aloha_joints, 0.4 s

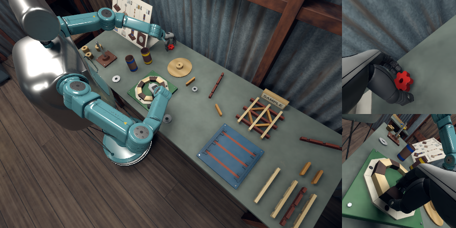R joints 62 67 -85 113 111 -40 -63, 362 -192 56, 2 17 -99, 6 98 17, 23, tips 15 26 124, 21 64 125, 4 64 125. L joints 82 6 -109 44 56 -53 80, 665 129 25, 0 -1 -100, -94 -35 0, 63, tips 15 -8 124, 21 -86 125, 4 -86 125. Torso joints 363. Base. Camera 217 -809 967, 15 44 -88, 85 -52 -12
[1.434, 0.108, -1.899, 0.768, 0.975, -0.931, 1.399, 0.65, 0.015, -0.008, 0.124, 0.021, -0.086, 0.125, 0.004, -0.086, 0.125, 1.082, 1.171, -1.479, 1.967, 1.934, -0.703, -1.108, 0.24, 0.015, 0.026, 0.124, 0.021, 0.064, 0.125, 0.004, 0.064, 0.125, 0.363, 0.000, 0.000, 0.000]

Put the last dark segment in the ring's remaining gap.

[1.425, 0.103, -1.899, 0.753, 0.971, -0.923, 1.397, 0.66, 0.015, -0.008, 0.124, 0.021, -0.086, 0.125, 0.004, -0.086, 0.125, 1.090, 1.148, -1.505, 1.962, 1.852, -0.700, -1.044, 0.09, 0.016, 0.044, 0.119, 0.020, 0.053, 0.122, 0.004, 0.058, 0.123, 0.363, 0.000, 0.000, 0.000]
